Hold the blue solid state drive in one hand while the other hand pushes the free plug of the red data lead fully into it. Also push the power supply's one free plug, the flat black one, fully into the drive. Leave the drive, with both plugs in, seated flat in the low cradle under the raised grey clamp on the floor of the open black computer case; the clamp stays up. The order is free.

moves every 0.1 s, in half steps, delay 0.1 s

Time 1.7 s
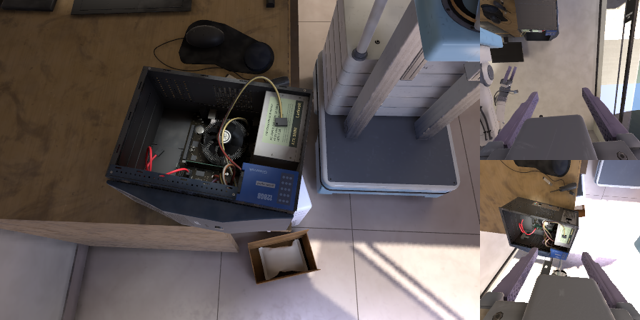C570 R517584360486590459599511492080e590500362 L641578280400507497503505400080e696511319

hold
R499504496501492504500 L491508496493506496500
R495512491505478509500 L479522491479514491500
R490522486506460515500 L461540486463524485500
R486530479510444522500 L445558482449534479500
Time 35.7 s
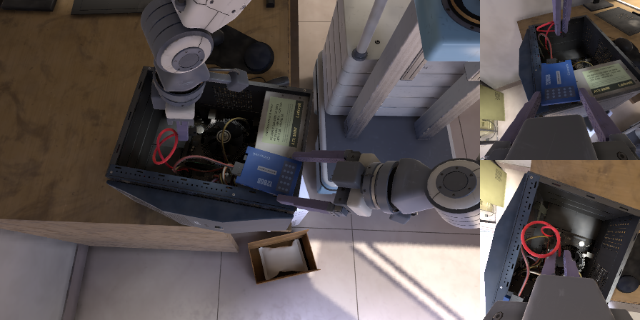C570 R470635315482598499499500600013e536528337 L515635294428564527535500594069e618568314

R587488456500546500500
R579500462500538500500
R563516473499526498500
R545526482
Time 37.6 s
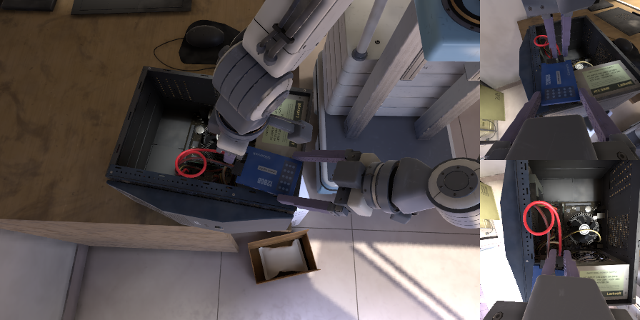C570 R490636305483598506530500595013e546523330 L515634294428564527535500594069e618567314

hold
R502500499
R504500499
hold
R504500499
R504500501
R506500500
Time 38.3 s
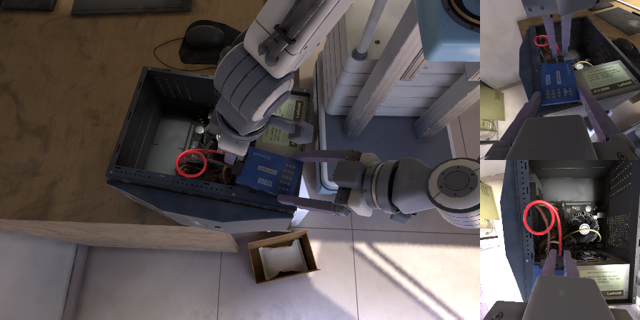C570 R490636305483598506530500595013e546523330 L515634294428564527535500594069e618567314

R506500498500500500500
R508500498
R508500498
R500500500 L500500500
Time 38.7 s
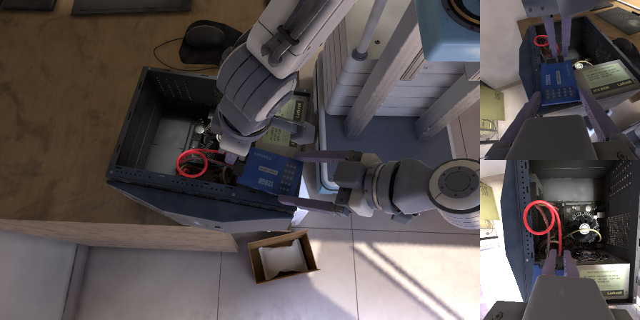C570 R491636304482598506530500595013e547522330 L515634294428564527535500594069e618567314

hold
hold
hold
hold
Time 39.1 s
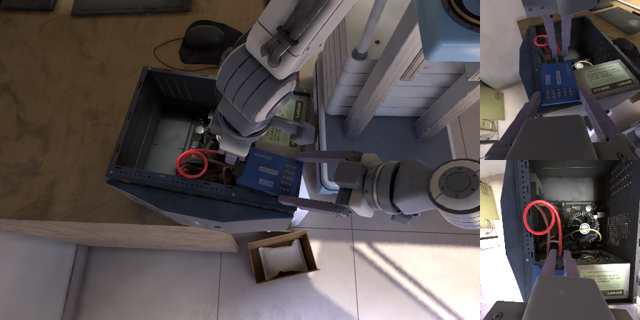C570 R491636304483598506530500595013e546523330 L515634293428564527535500594069e618567314

hold
R501498502
R499498502
hold
R499498502
hold
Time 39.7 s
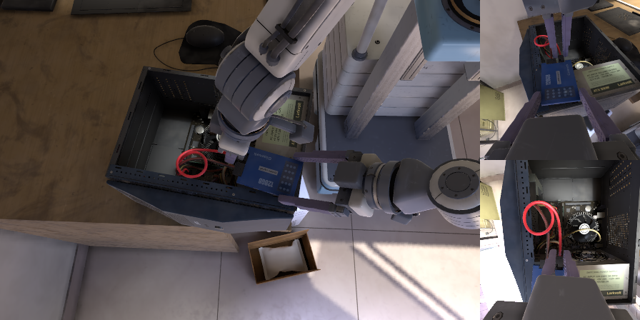C570 R491636305483598506530500595013e546523330 L515635294428564527535500594069e618567314

hold
hold
hold
R502500499
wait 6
R501500498
hold
hold
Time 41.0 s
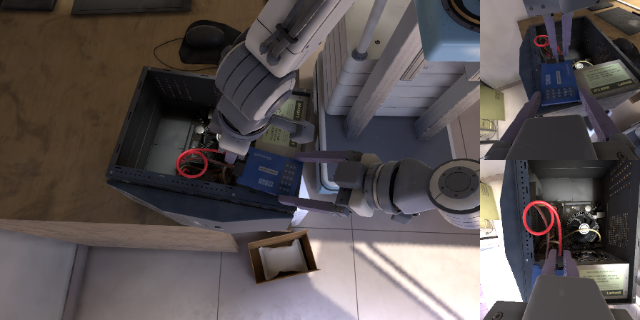C570 R491636305483598506530500595013e547522330 L515635294428564527535500594069e618567314

R502500499
hold
R504500499
R506500498
hold
R506500498
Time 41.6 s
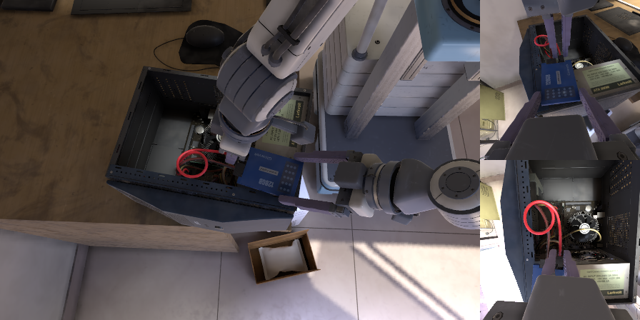C570 R491636304483598506530500595013e547522330 L515635293428564527535500594069e618567314

R508500498
hold
R500500500 L500500500
hold
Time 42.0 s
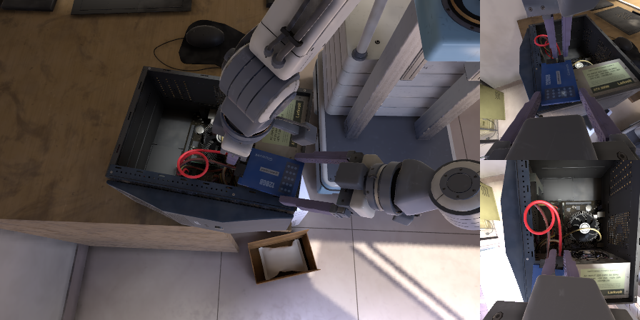C570 R491636304482598506530500595013e547522330 L516635293428564527535500594069e619567313

hold
hold
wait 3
R502500499
hold
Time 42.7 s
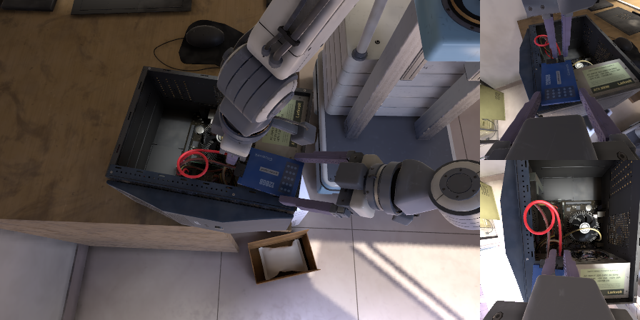C570 R491636304483598506530500595013e547522330 L516635293428564527535500594069e619567313

hold
hold
R502500501
hold
R502502501
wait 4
R501498498
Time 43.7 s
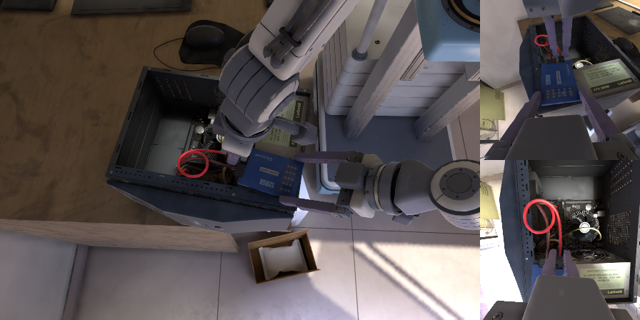C570 R492636304483598506530500595013e547522330 L516635293428564527535500594069e619567313

hold
R503498497
hold
hold
hold
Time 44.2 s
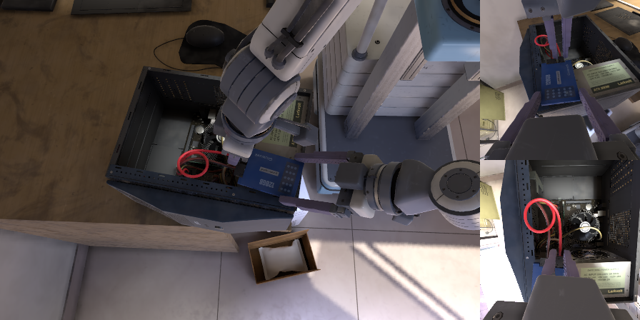C570 R492636304483598506530500595013e547522329 L516635293428564527535500594069e619567313

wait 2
R502500499
hold
R504500499
R506500498
hold
R506498498
hold
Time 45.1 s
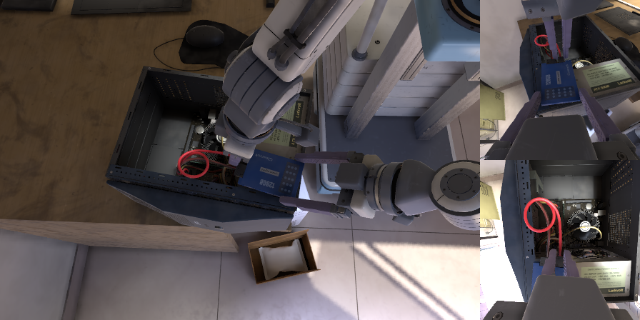C570 R492636304483598506530500595013e547522329 L516635293428564527535500594069e619567313

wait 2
R504500501
hold
R506500500
R506498498
R508498498
hold
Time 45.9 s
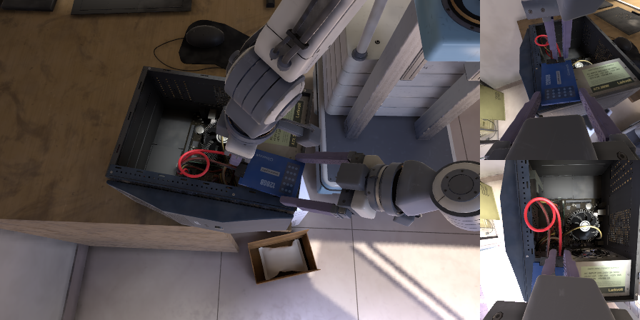C570 R493636304482598506530500595013e548522329 L516635293428564527535500594069e619567313

hold
hold
R504500499 L497500503500500500511
R500500500 L499500502
R498498501
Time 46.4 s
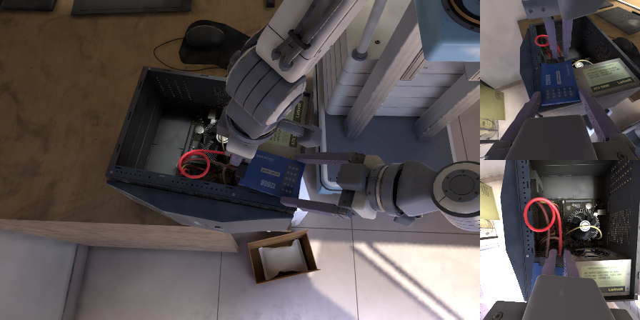C570 R493636304483598506530500595013e548522329 L516634293428564527535500594079e619566313

hold
L502498499
hold
hold
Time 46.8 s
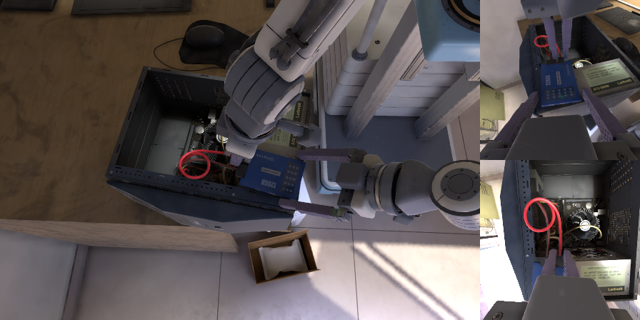C570 R493636304483598506530500595013e548522329 L516635293428564527535500594080e619566313

hold
L514490496
L527478491
L543462484
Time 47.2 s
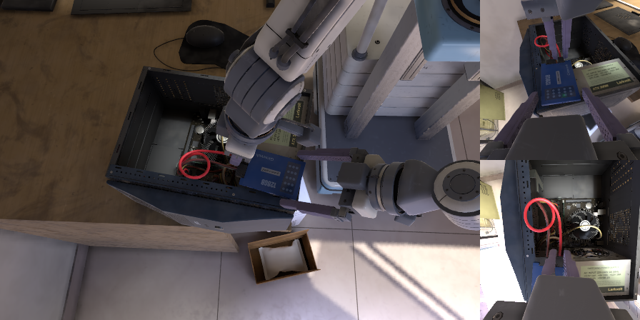C570 R493636304483598506530500595013e548522329 L517634293428564527535500594080e619566313

R499498502 L554452479
R488492509499500502500 L560446478
R476484519 L562444477
R462480537499498504500 L560446478
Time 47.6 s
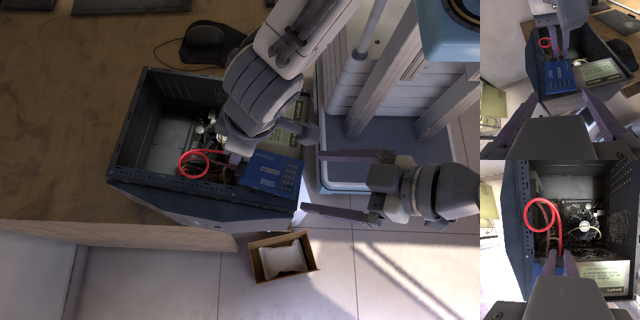C570 R492635304483598506530500595013e548522330 L525627290428564527535500594080e623555312

R454482552498498507500 L557450481
R451486565496496507500 L547458483
R451490573496494509500 L538466488
R450496576496494509500 L525478491
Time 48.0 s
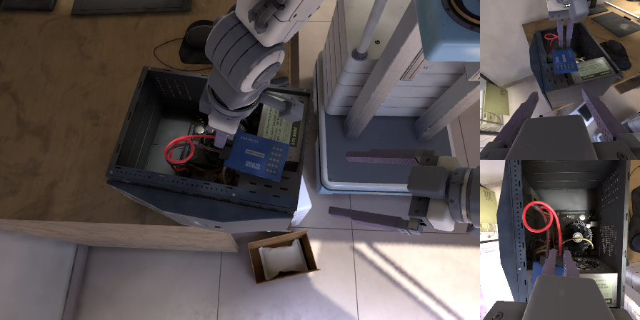C570 R486633311480598504529502596013e546521334 L533620287428564527535500594080e629546311

R449500574495494512500
R445504573493492514500
R442508569492492517500
R440512568491492521500
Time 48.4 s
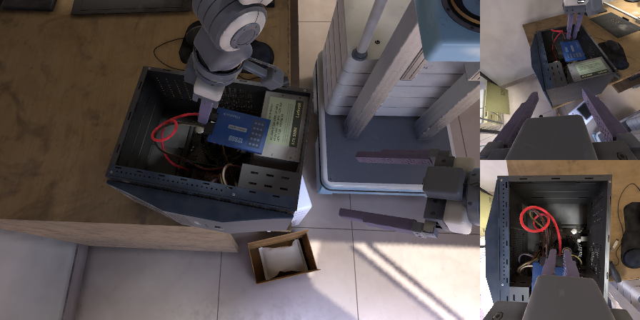C570 R477633324473596500524507597013e544520341 L536617286428564527535500594080e631543311

R438516562489492522500
R439524560491494521500
R438534556495496520500
R442548547502502516500
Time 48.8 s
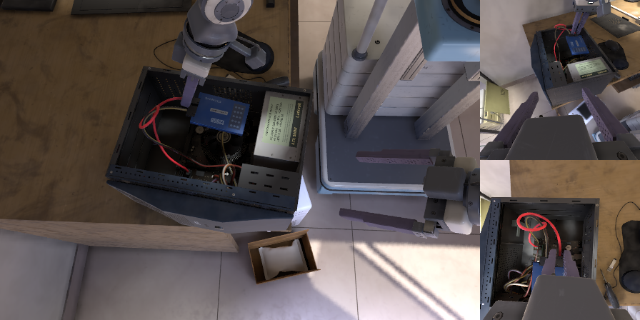C570 R467636334463593494519514597013e540522348 L536617286428564527535500594080e631543311

R446558539507506511500
R454562529508508506500
R459560525509510504500
R466552520509510504500
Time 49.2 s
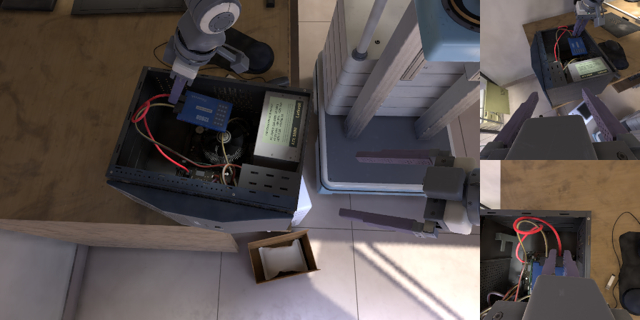C570 R459645340458591497521513597013e532529350 L536617286428564527535500594080e631543311

R473542516
R482526509
hold
hold
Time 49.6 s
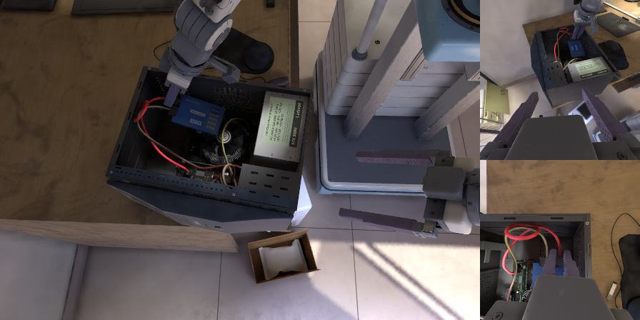C570 R455652342457590502524509597013e527536349 L536617286428564527535500594080e631543311

R501500502500502500500
hold
hold
hold
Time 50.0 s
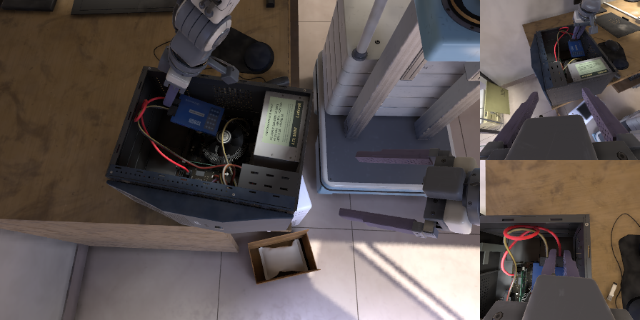C570 R455652342457590502525509596013e527536349 L536617286428564527535500594080e631543311

R498504501503508497500
R499506502508516492500
R497512503511528487500
R495512503514536484500
R495514503516540483500
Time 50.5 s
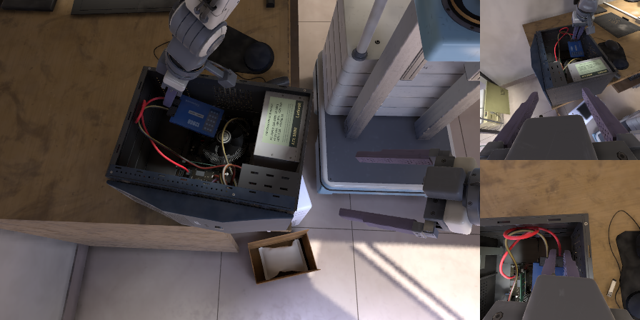C570 R454653343460591508532505595013e526538347 L536617286428564527535500594080e631543311

R495514503516542481500
R497514503516544481500
R499514502514546484500
R501512502512546484500
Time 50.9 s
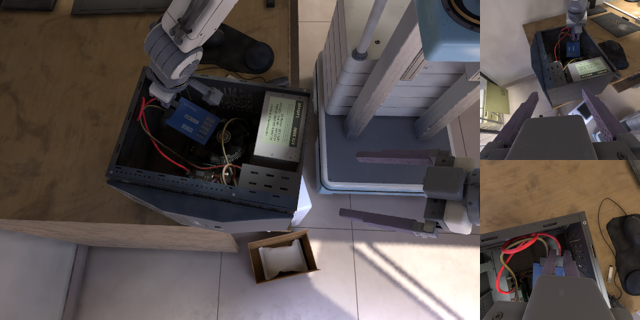C570 R453655344473593524552493585013e523545342 L536617286428564527535500594080e631543311

R501512502509546487500
R501510502508548490500
R502510501504548493500
R504510499501550496500
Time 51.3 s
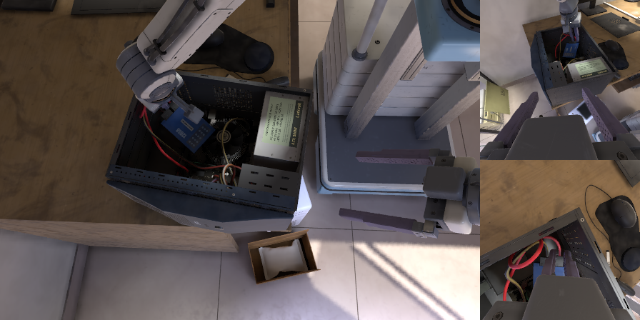C570 R453657344488593534571484569013e519556339 L536617286428564527535500594080e631543311

R504510501499550498500
R504512501498550501500
R504512501497550503500
R504514499495548505500
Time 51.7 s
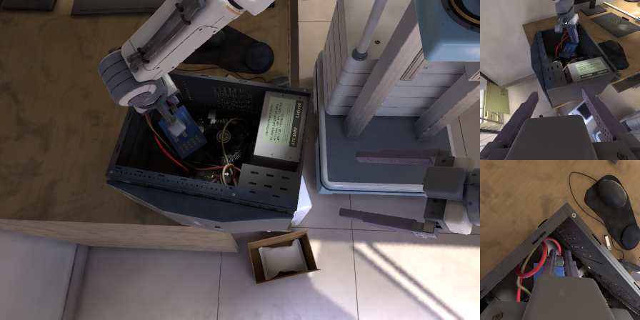C570 R454659344499593537586482547013e517564338 L536617286428564527535500594080e631543311

R504516499494548508500
R503520497495548512500
R502522499493548514500
R501524498492546517500
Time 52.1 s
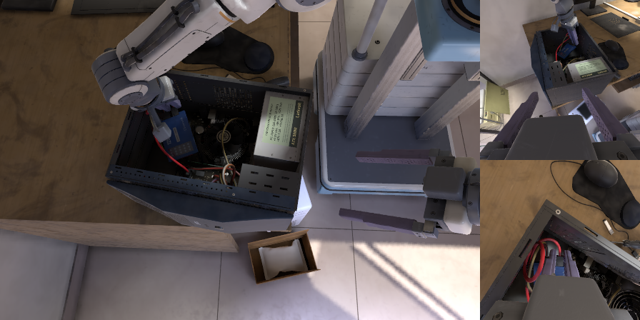C570 R455661343505594533596487523013e515569339 L536617286428564527535500594080e631543311

R501526496491546519500
R500528494489542520500
R500530492487536520500
R499528490486530518500
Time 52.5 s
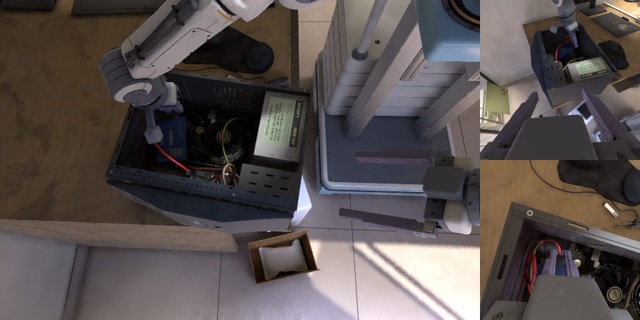C570 R455665343504596528600496499013e515569341 L536617286428564527535500594080e631543311

R497524488486522516500
R499516488489514511500
hold
hold
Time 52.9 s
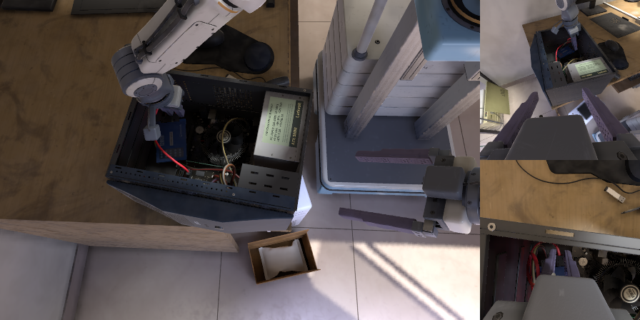C570 R455669343499597523599504486014e515566342 L536617286428564527535500594080e631543311

L500500500
hold
hold
R500496492498492499500
R499490496498484499500
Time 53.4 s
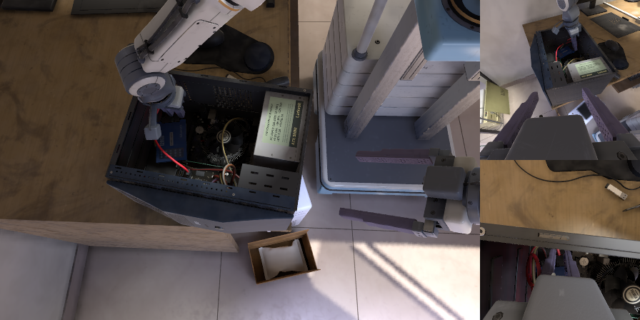C570 R455670343498598522599506485014e515566343 L536617286428564527535500594080e631543311

R500482500497472497500
R499478504497462495500
R498474507498456494500 L502500499
R496472509498454494500
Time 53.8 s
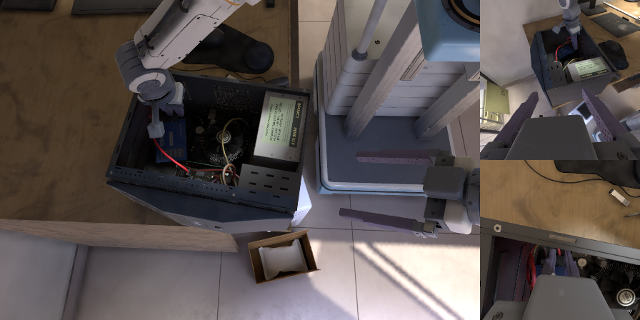C570 R454668343497598520600504496014e516563343 L536617286428564527535500594080e631543311

R492472508500454494500
R492476508500456494500
R491480506502456493500
R491484505504456493500
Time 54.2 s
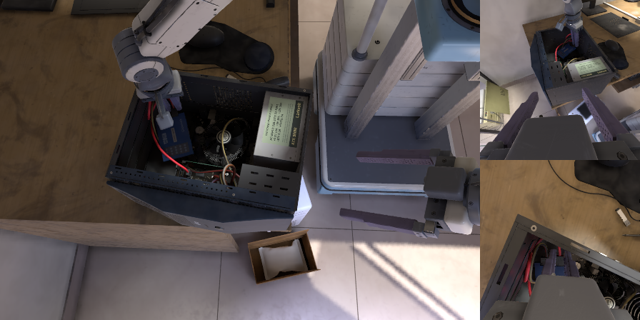C570 R454664344495598519598501521013e516560344 L536617286428564527535500594080e631543311

R489490505507456494500
R488492503507456494500
R488494503507456494500
R488494503507456496500
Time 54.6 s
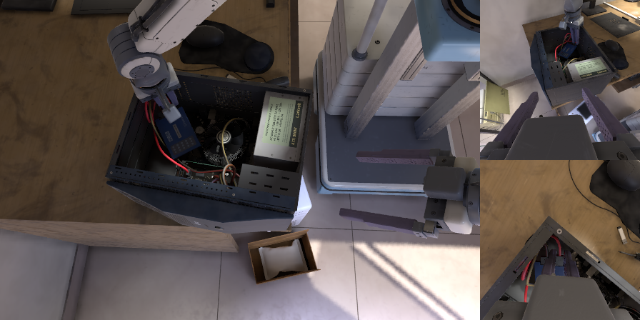C570 R452662345494598520590496544013e516560345 L536617286428564527535500594080e631543311

R490496503507458496500
R490496503507462496500
R492498502507468496500
R494498502505474497500
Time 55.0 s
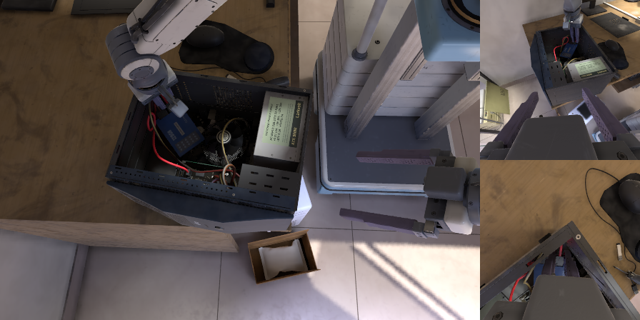C570 R451661346492597522578492563013e516560344 L536617286428564527535500594080e631543311

L498500501
R496498501502490499500
hold
hold
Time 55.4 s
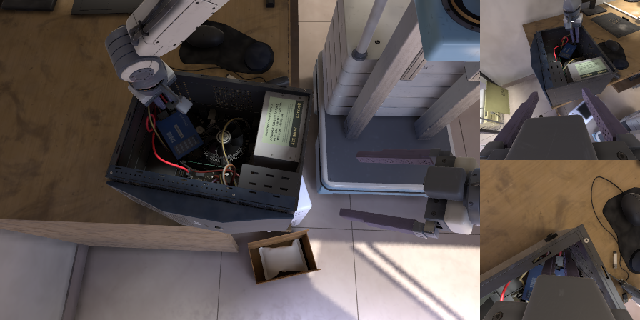C570 R450661346491597524570489571013e516560344 L536617286428564527535500594080e631543311

hold
hold
R496506501499504504500
R494512502500508506500
R492516502500512506500
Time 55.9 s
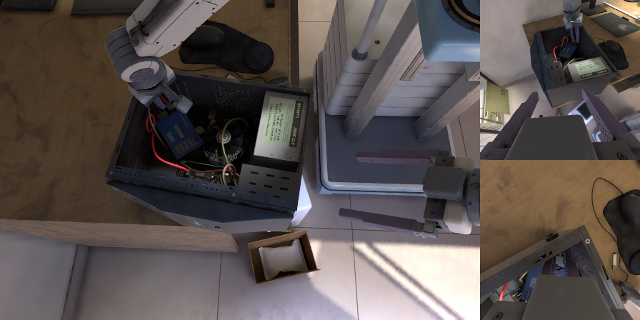C570 R450661346491597524569489571013e516560344 L536617286428564527535500594080e631543311

R490518503500514506500
R488516501500512508500
R490514503500510508500
R492510502
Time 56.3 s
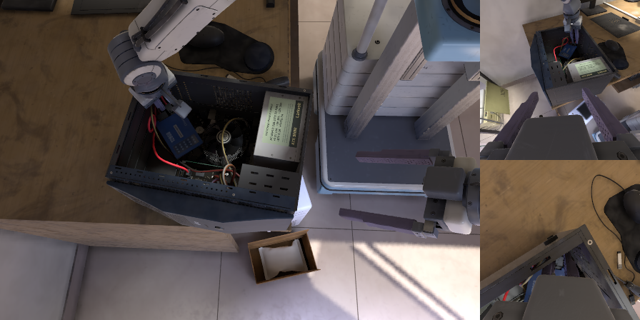C570 R449664346490596524574491567013e516562344 L536617286428564527535500594080e631543311

R494506502
hold
hold
R500500500500500500500
hold
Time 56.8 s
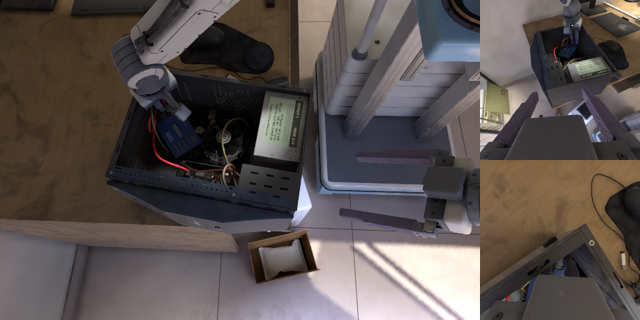C570 R449665346488596525575492565013e516563343 L536617286428564527535500594080e631543311

hold
hold
R500500500
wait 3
R498500501500500500510
R498500501500500500507
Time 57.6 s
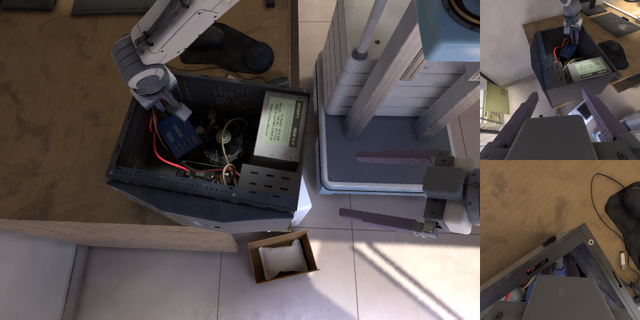C570 R449665346489596525575492566018e516562343 L536617286428564527535500594080e631543311

hold
hold
hold
R499494498
